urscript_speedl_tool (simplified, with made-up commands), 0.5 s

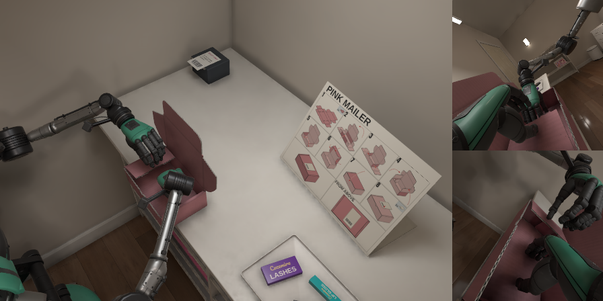R -188 1002 703, 10 99 7, -52 -1 85, 53, tips 15 13 125, 21 82 126, 4 80 125, -13 80 122, -27 82 110. L -251 905 764, 39 81 -43, -56 58 59, 38, tips 15 -20 125, 21 -72 125, 4 -72 125, -12 -73 122, -28 -76 109. Base. Camera 1820, -2 75 66, 100 2 0

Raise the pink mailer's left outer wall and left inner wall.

right: speedl(in_tool([0.000, 0.000, 0.000, 0.00, 0.00, 0.00]), a=5)
right: rq_move(160)
right: set_thumb([-0.001, 0.009, -0.003])
right: set_index([0.000, -0.008, -0.001])
right: set_middle([0.000, -0.004, 0.000])
right: set_ring([0.000, 0.000, 0.000])
right: set_little([0.000, 0.000, 0.000])
left: speedl(in_tool([0.000, 0.001, 0.008, 0.00, 0.00, 0.00]), a=5)
left: rq_move(147)
left: set_thumb([0.001, -0.003, 0.000])
left: set_index([0.000, 0.000, 0.000])
left: set_middle([0.000, 0.000, 0.000])
left: set_ring([0.000, 0.000, 0.000])
left: set_little([0.000, 0.000, 0.000])
set_base([0.000, 0.000, 0.000])
